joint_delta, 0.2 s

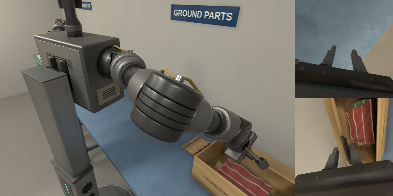R joints 72 130 -107 117 -16 -2 -3, 224 -694 297, 65 -17 -74, -72 19 -67, 29. L joints 104 57 -124 123 -67 -5 -118, 410 380 238, 0 0 -100, -100 0 0, 42. Torso joints 942. Base. Camera -370 -711 803, 68 54 -49, 62 -79 -1

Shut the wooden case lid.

R555513394485569503436499 L499499500499500500500500 B500500500
